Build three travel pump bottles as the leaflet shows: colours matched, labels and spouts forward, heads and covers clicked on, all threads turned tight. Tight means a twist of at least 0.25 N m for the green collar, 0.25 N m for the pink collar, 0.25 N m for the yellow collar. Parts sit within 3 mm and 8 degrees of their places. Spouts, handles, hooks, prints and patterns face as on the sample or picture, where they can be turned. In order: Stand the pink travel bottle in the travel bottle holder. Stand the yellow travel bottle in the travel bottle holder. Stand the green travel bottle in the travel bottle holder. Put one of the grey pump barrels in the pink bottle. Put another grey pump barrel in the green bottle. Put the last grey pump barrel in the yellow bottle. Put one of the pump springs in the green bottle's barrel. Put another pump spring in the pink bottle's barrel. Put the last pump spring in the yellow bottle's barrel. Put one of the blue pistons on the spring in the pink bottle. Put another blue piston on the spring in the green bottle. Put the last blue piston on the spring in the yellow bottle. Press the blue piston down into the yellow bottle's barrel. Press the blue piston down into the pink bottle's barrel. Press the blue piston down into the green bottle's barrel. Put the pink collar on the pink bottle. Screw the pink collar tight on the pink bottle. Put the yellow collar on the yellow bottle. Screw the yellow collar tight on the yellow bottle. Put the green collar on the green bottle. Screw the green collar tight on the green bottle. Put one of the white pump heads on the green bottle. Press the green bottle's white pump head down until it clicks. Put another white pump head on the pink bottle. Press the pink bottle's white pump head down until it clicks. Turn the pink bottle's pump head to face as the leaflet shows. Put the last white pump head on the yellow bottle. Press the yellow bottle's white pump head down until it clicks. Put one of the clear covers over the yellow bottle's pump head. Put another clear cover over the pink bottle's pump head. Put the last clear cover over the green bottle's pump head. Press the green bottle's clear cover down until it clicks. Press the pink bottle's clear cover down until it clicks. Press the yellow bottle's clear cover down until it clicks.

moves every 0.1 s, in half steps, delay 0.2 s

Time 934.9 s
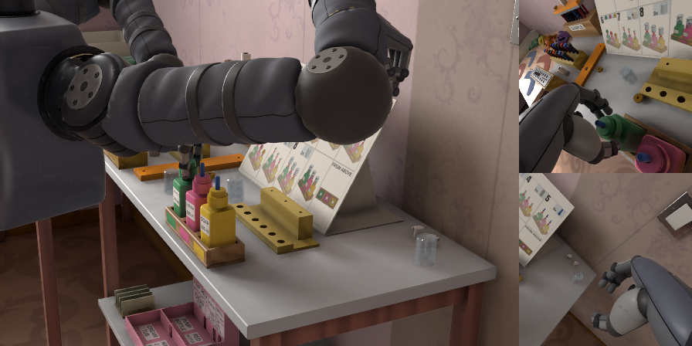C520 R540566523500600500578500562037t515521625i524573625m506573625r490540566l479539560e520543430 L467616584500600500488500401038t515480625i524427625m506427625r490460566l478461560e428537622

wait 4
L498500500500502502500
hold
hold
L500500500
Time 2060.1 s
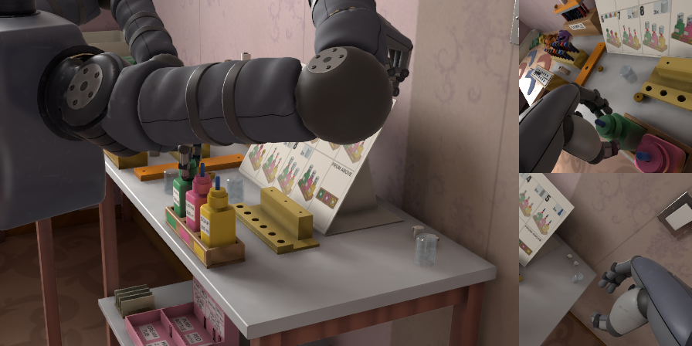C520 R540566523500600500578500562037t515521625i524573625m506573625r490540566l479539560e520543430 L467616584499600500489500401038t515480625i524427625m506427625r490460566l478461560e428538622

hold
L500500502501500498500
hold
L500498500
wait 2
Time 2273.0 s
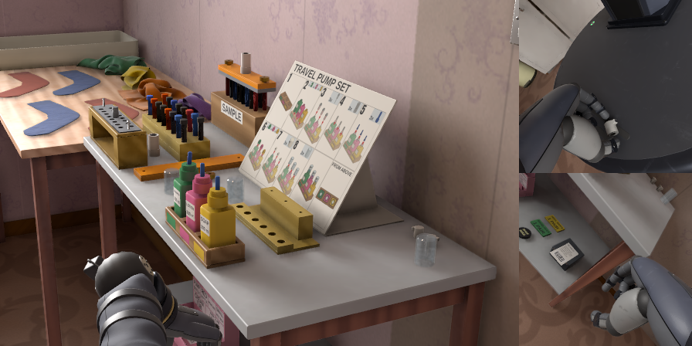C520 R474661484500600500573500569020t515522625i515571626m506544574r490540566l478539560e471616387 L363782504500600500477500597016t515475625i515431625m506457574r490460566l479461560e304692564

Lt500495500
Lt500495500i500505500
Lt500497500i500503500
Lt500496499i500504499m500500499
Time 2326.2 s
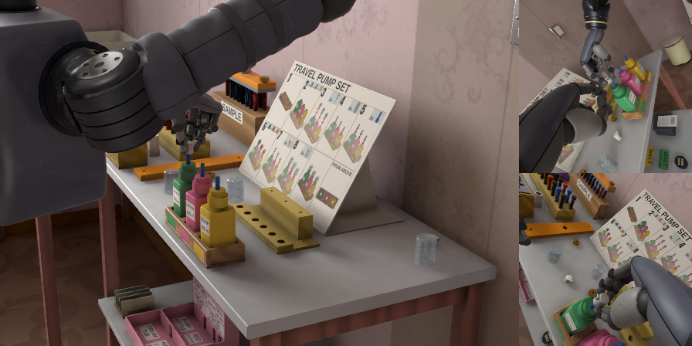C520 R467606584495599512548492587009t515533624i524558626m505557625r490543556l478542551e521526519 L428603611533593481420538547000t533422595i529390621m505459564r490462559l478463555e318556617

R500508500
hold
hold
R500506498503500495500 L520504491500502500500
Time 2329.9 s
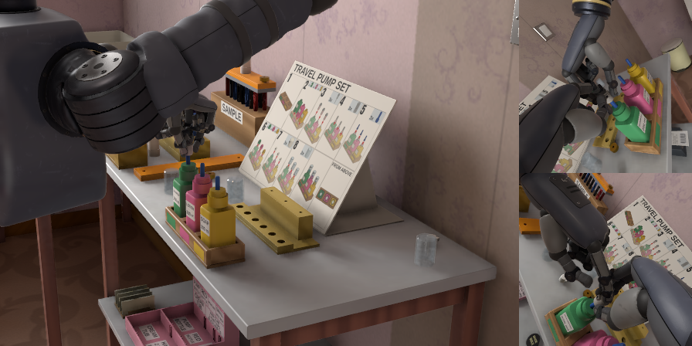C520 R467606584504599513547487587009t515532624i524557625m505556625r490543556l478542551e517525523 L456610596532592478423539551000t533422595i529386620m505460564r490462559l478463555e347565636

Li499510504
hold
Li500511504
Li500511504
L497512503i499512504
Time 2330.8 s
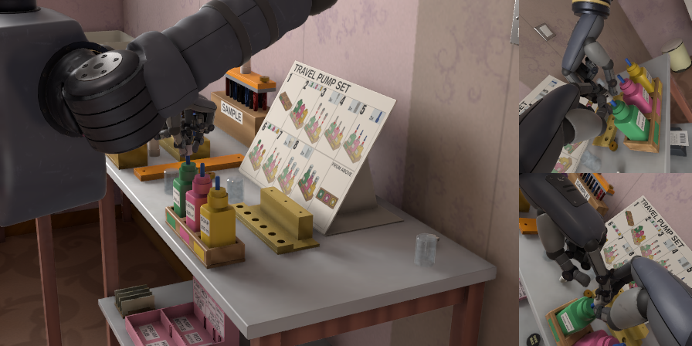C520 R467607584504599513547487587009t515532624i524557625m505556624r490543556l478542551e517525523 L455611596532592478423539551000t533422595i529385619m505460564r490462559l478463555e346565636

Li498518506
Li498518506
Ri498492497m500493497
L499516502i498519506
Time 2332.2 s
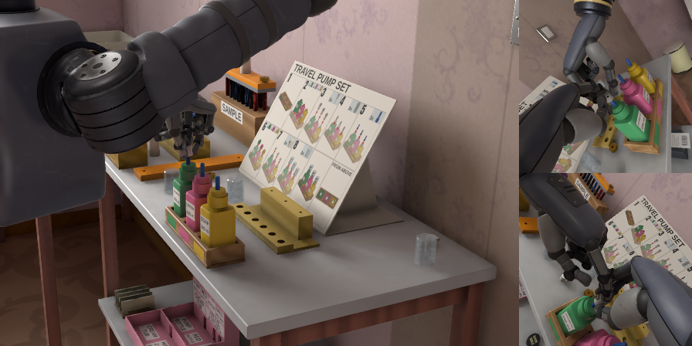C520 R467607584505599513547486587009t514533624i524557625m506556625r490543556l478542551e517526523 L456611596534591477424541550000t533422595i530387619m505460564r490462559l478463555e346566636

R502512501 L499526504i496523507
R502514501 L501528506
Rt502514496 L501530506i496526507
R502508500
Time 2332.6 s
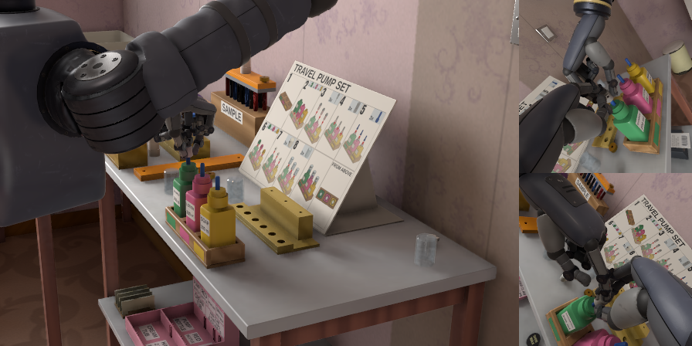C520 R467608584504599513547487587009t514533624i524558625m506556625r490543556l478542551e517526524 L456612596534591477424541550000t533422595i530387620m505459564r490462559l478463555e346567636

Li495527507
hold
Li496528507
Li496529507
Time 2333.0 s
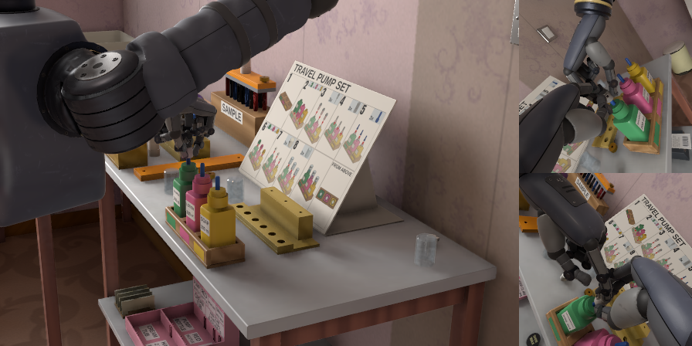C520 R467608584505599513547486587008t514534624i524558625m506557625r490543556l478542551e517526524 L456612596535591476424542550000t533422595i529386620m505459564r490462559l478463555e346567636

Li496530507
L499528504
L500530506i496531507
Li496532507
L499528504
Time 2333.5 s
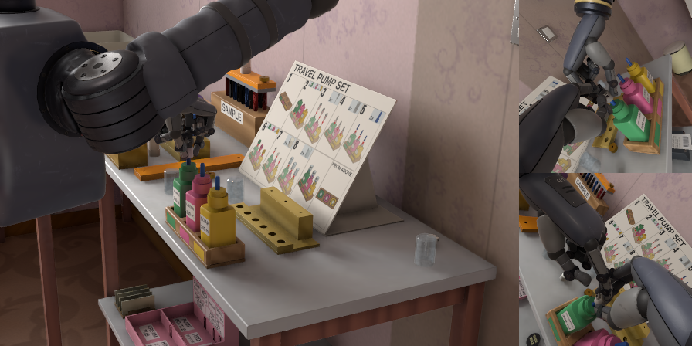C520 R467608584505599513548486587008t514534624i524558625m506557625r490543556l478542551e517526524 L456612596535591476424542550000t533422595i529386620m505459564r490462559l478463555e346567636

L500514502i496533507
L502500501i496534507
L502490501i496532505
L499486502i496529504
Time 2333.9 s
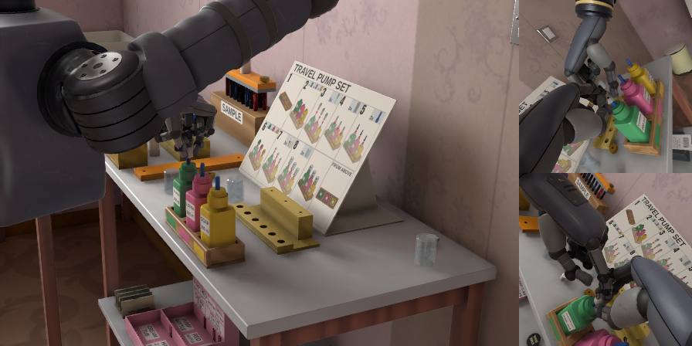C520 R467608584504599513547486587008t515534624i524558625m506557625r490543556l478542551e517526524 L456611595535591476424542550000t533422595i529391622m505460564r490462559l478463555e346567636

R504504499 L486490510i496526502
R502502500 L474496521
R502502500 L464496528i500501500
L458490529t499499499i503482498
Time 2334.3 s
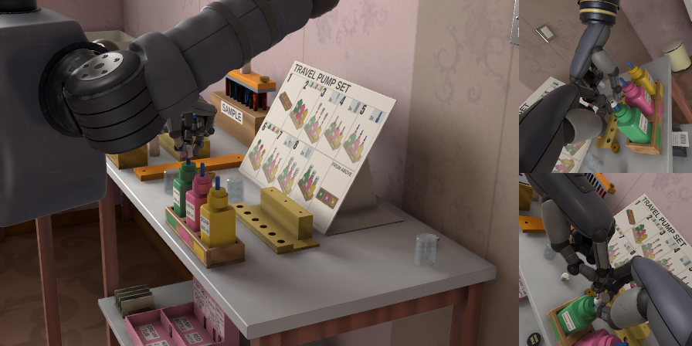C520 R467608584504599513547487587008t515534624i524558625m506556625r490543556l478542551e517526524 L455608596532592478423538551000t533423595i525417626m505459564r490462559l478463555e346565636

L449484534i503479497
L443480537i503484497
R500502500 L451480533i502488497
L463484526i501492498
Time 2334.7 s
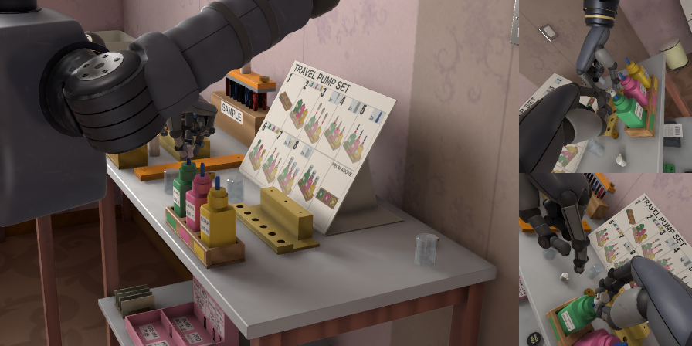C520 R467608584504599512547487587008t515534624i524558625m506557625r490543556l478542551e517526523 L445605603531593479423537551000t533422595i527400624m505459564r490462559l478463555e336563631

L481492513
Rt502512496i497491497m500492496 L493498504
L500500500
hold
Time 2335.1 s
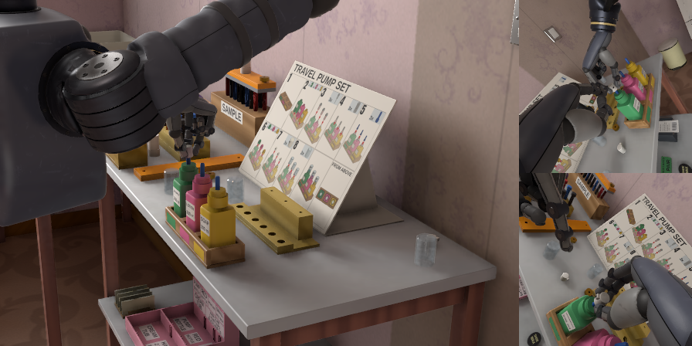C520 R467608584504599512547487587008t515534624i524558625m506556625r490543556l478542551e517526523 L438602608531593479423537551000t533422595i529390622m505459564r490462559l478463555e328560626

hold
hold
R502502500500462500500
R502504500500424500500e547500424
R505504497500410500500
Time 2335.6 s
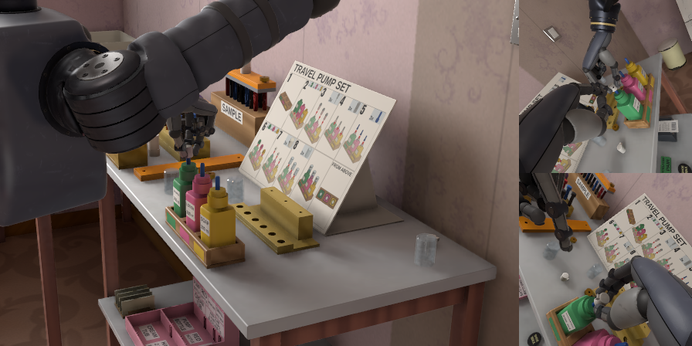C520 R467608584504599512547487587009t515533624i523558625m506556625r490543556l478542551e517526523 L438602608531593479423537551000t533422595i529390622m505459564r490462559l478463555e328560626

R505504497500414500500
R502502500500446502500
R500502502500480502500
hold
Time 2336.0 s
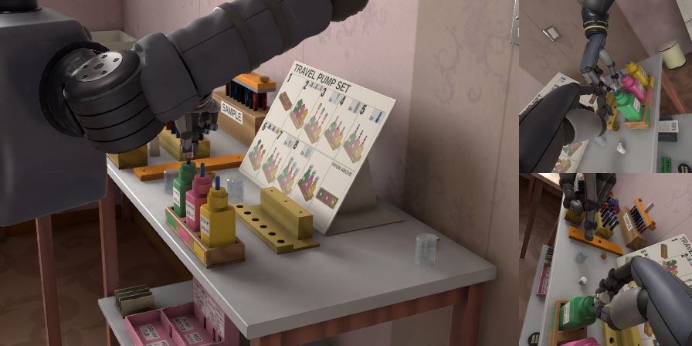C520 R467608584497599512491488599009t516533624i523558625m506556625r490543556l478542551e525524508 L438602608531593479423537551000t533422595i529390622m505459564r490462559l478463555e328560626

hold
R501502498t500510497i499494498m500495498
Rt500503499i500498499m500498499
Rt500499500i500501500m500501500
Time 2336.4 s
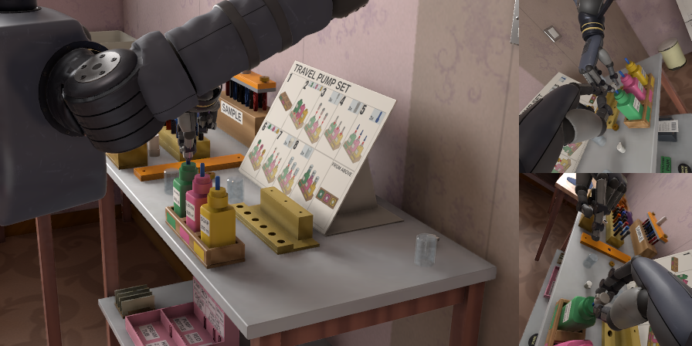C520 R467608584495599512483487598009t516533624i523558625m506556625r490543556l478542551e526524506 L438603608531593479423537551000t533422595i529390622m505459564r490462559l478463555e328560626

Rt500498500i500502500m500502500
Rt500497500i499503500m500504500
Rt500496500i499504500m500505500
Rt500493500i500509500m500512500r500499502l501498502
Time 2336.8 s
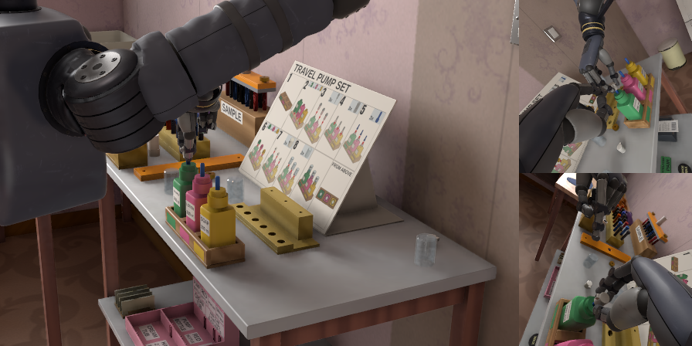C520 R467608584495599512483487598012t516531624i524560625m506557625r490543556l478542551e526524506 L438603608531593479423537551000t533422595i529390622m505459564r490462559l478463555e328560626

Rt500495500m500509500r500498506l501497503
Rr500498506l500498505
Rt499500500i500501500r500500502
Rr500500502
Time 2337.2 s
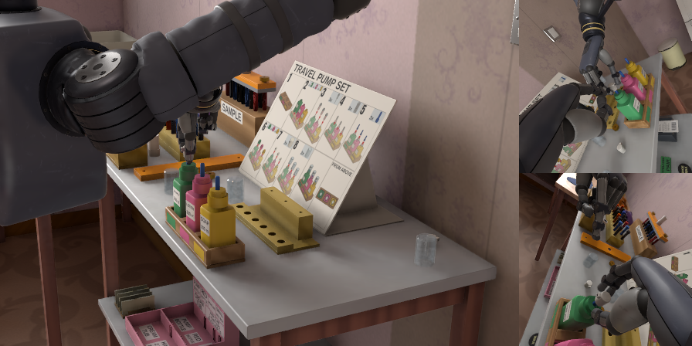C520 R467608584495599512483487598028t516525624i523568625m506567625r490541559l479540553e526524506 L438602608531593479423537551000t533422595i529390622m505459564r490462559l478463555e328560626

R500500500r500500502l501500502
R500498500
R500486500r500500502l501500502e489480499
R500474500r500500502l500500502
R500468500
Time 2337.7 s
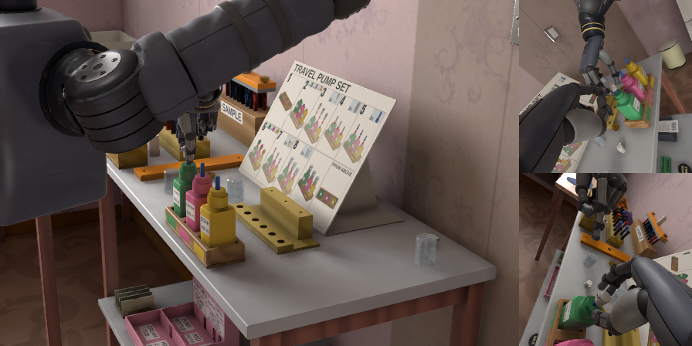C520 R467608584495599512483487598029t515524624i523569625m506569625r490541564l479539557e526524506 L438602608531593479423537551000t533422595i529390622m505459564r490462559l478463555e328560626

R498470499
R500482500
R500494500
hold
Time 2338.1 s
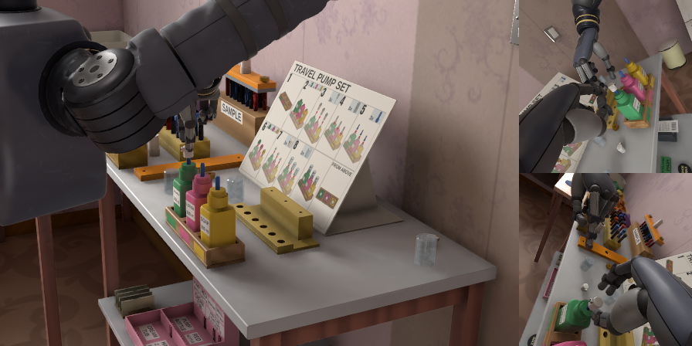C520 R467602584495599512483487598029t515524624i523569625m506569625r490541565l479539559e523517504 L438602608531593479423537551000t533422595i529390622m505459564r490462559l478463555e328560626

hold
R501494498500514502500t500493500i500507500m501508500 L513484509500498500500
R501490496499532502500 L526464520499492502500
R503490495497548505500e492498517 L534444537498478509500
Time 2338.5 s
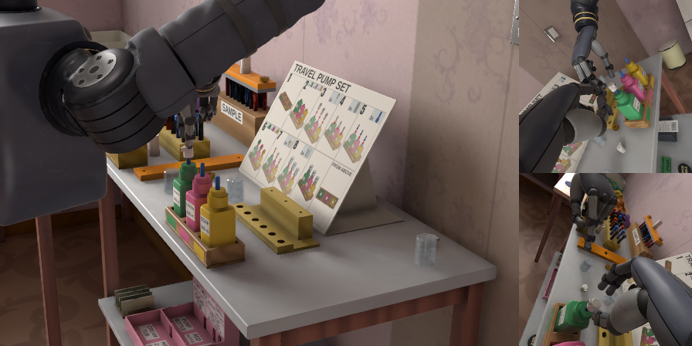C520 R467601584495599512484487598030t515524624i523569625m506569625r490541566l479539559e522516504 L438602608531593479422537551000t533422595i529390622m505459564r490462559l478463555e328560626

R503494495496560507500 L534432551496464517500
R502494493496566507500 L525430560495452520500
R502496493493568506500 L514436563493444522500
R502498493495568505500e459480550 L503442559496440524500
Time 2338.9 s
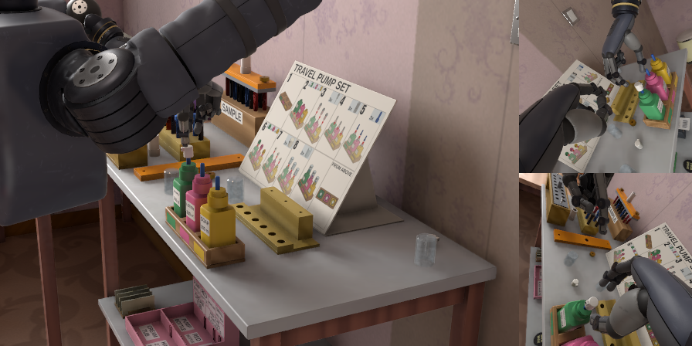C520 R468599583495599512522490597043t515518624i523576625m507577625r490541566l479539559e521516507 L445590617526595482411531534000t533422595i529390622m505459564r490462559l478463555e333559629

R502498493495568505500 L496448557498438523500e514480507
R502498493495568505500 L491454554499436521500e512478505
R502500493495568505500 L486458551499436519500
R504502493495568505500 L479460547501438518500
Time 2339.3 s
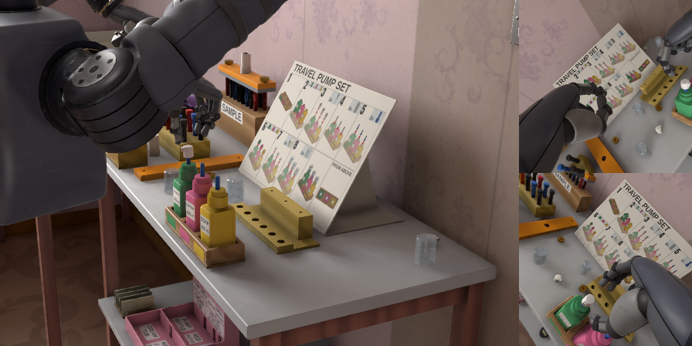C520 R468599581496599510567495574044t515518624i523576625m507577625r490541566l479539559e513513517 L445578630516598489402515491000t533422595i529390622m505459564r490462559l478463555e336556631

R504500493495568505500 L471462542503438520500
R502500493495568505500 L460468537505438519500
R502500493495568505500e469502533 L450472529506440515500
R502500493497568505500e485518531 L447482511507456511500
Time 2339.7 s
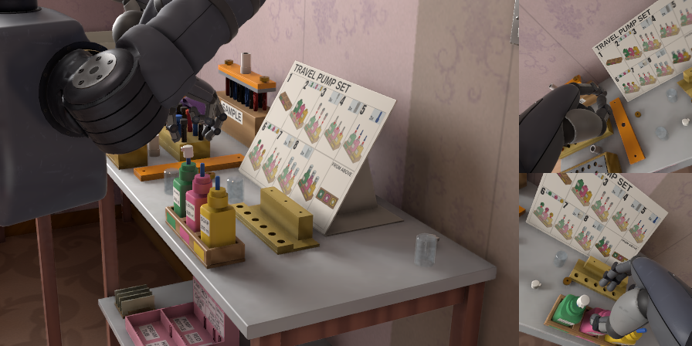C520 R469599580497600509595500531044t515518624i523576625m507577625r490541566l479539559e506513526 L439569641506600495415503447000t533422595i529390622m505459564r490462559l478463555e340552633

R502500493497568505500e510550532 L450492496504476507500
R504502493495568505500e526576531 L469498493501490504500
R505504495495568505500e523574527
R505504495497566505500e519568520
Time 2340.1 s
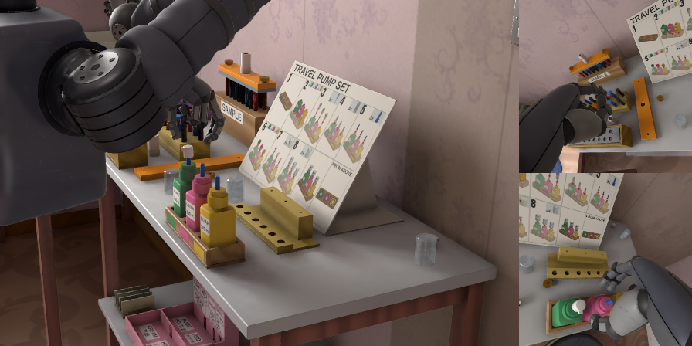C520 R470599578497600508598505480044t515518624i523576625m507577625r490541566l479539559e503518533 L428566643501600500433501425000t533422595i529390622m505459564r490462559l478463555e338550632

R504502493497566503500
R504502491497568503500
R502500493497568503500
R504500493497568505500
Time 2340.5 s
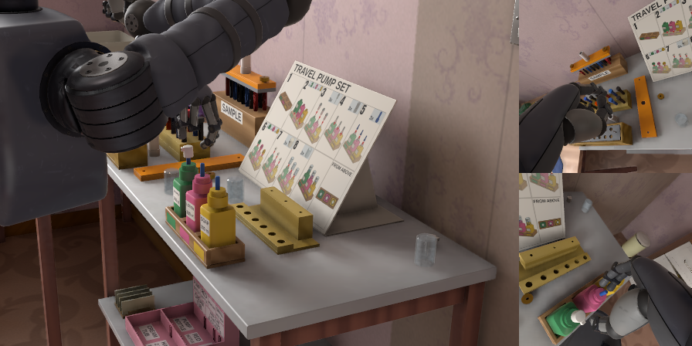C520 R471599577497600506576506435044t515518624i523576625m507577625r490541566l479539559e507531538 L428566643500600500434500425000t533422595i529390622m505459564r490462559l478463555e338551632

R504502493497568505500
R504504493497568503500
R504502493497568503500
R504502493499568502500
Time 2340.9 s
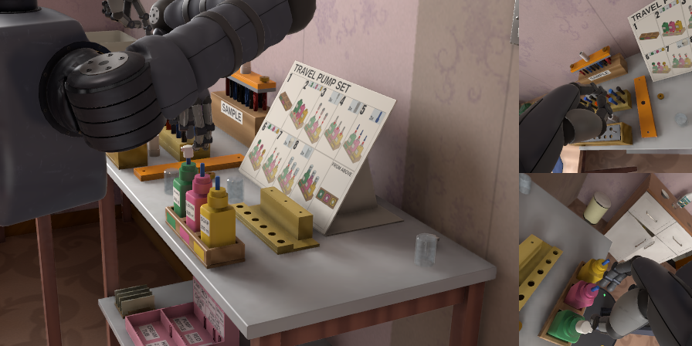C520 R471599575498600505534506406044t515518624i523576625m507577625r490541566l479539559e509534537 L428566643500600500434500425000t533422595i529390622m505459564r490462559l478463555e338551632

R504502493499568502500
R504502493497568503500
R504502493497568503500
R504502493499568502500
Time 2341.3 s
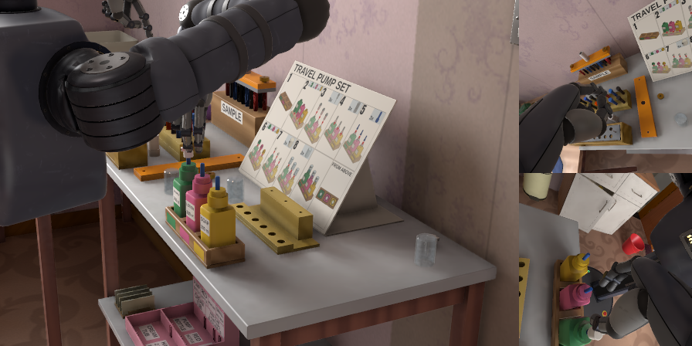C520 R472600574499600504483504402044t515518624i523576625m507577625r490541566l479539559e514537534 L428566643500600500434500425000t533422595i529390622m505459564r490462559l478463555e338551632

R504502493499568502500
R504502493499568502500
R504502493498568500500
R504500493498568500500
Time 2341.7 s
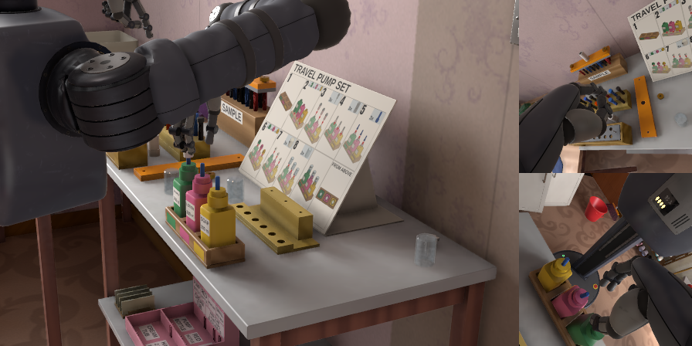C520 R473601572499600503436502423044t515518624i523576625m507577625r490541566l479539559e521538526 L428566643500600500434500425000t533422595i529390622m505459564r490462559l478463555e338551632

R502502491499568502500
R502502491499568502500e526488440
R504502493498568500500e520480441
R504502493498568500500
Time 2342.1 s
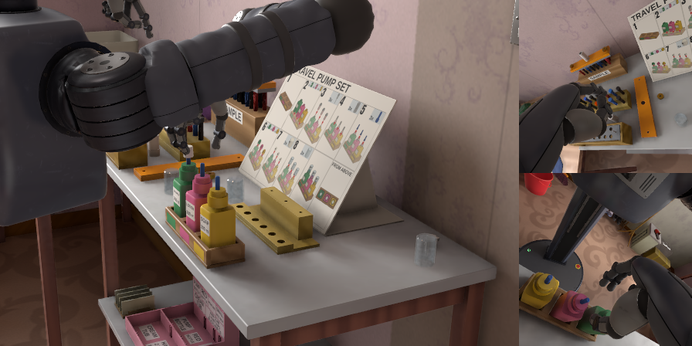C520 R474601571500600502407500464044t515518624i523576625m507577625r490541566l479539559e527537514 L428566643500600500434500425000t533422595i529390622m505459564r490462559l478463555e338551632

R504502493498568500500
R504502493498566500500
R502504493500564500500
R500504494500554500500
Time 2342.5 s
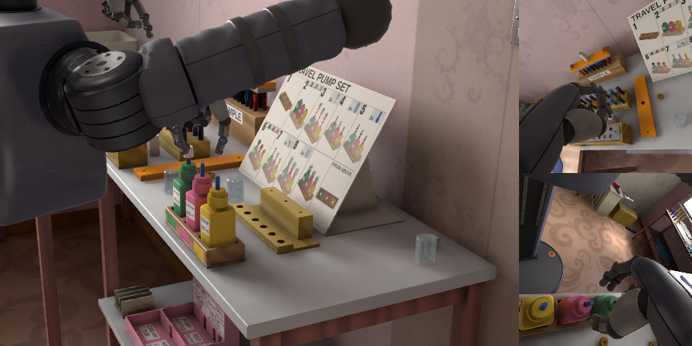C520 R475602569500600500401500515044t515518624i523576625m507577625r490541566l479539559e531533502 L428566643500600500434500425000t533422595i529390622m505459564r490462559l478463555e338551632

R501506496500540500500
R501520498500522500500
R502536500
R500548500
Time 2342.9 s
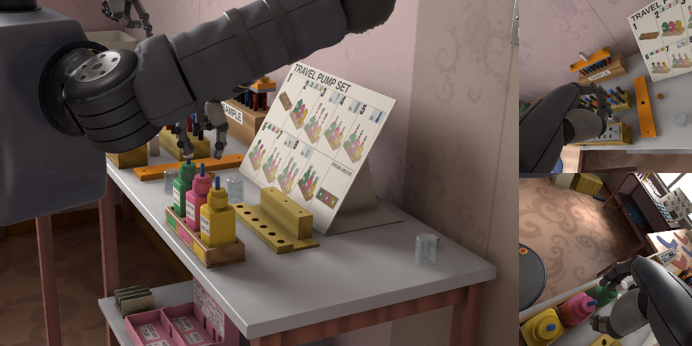C520 R475604568500600500413500549044t515518624i523576625m507577625r490541566l479539559e531526493 L428566643500600500434500425000t533422595i529390622m505459564r490462559l478463555e338551632

R500550500
R500532500
hold
hold
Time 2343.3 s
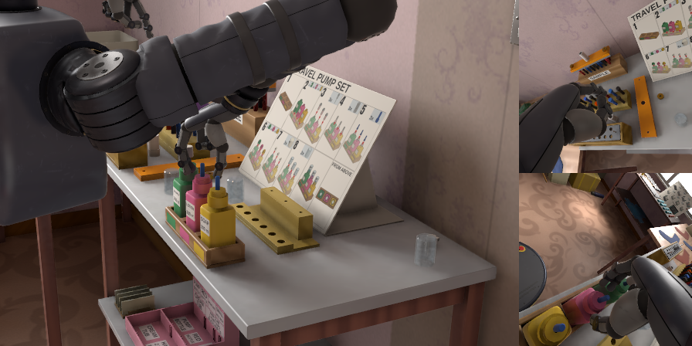C520 R475613568500600500413500549044t515518624i523576625m507577625r490541566l479539559e531529496 L428566643500600500434500425000t533422595i529390622m505459564r490462559l478463555e338551632

hold
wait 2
R500518500
R500534500
R500528500
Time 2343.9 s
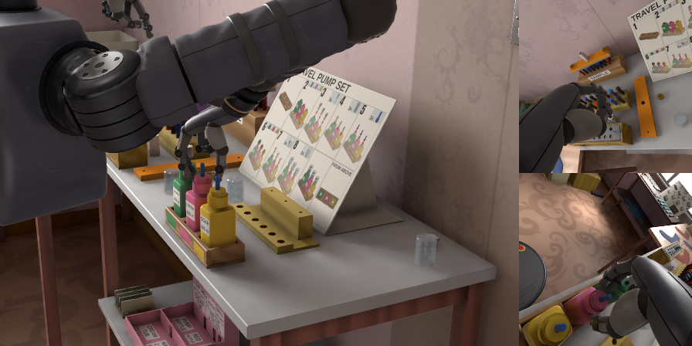C520 R475613568500600500413500549044t515518624i523576625m507577625r490541566l479539559e532530496 L428566643500600500434500425000t533422595i529390622m505459564r490462559l478463555e338551632

hold
hold
R500498498
hold
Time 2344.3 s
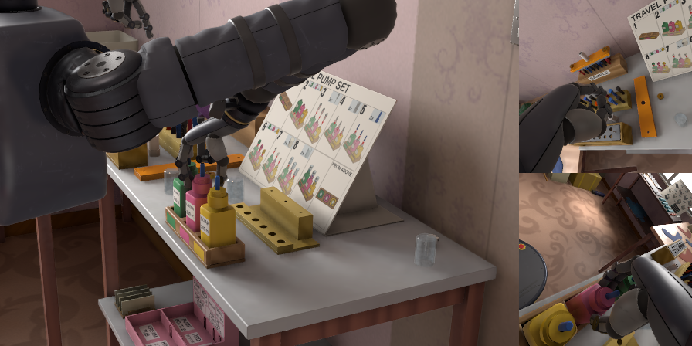C520 R475618568500600500413500549044t515518624i523576625m507577625r490541566l479539559e532532498 L428566643500600500434500425000t533422595i529390622m505459564r490462559l478463555e338551632

hold
Rt500505500i500495500m500496500
hold
Rt500505500i500495500m500496500
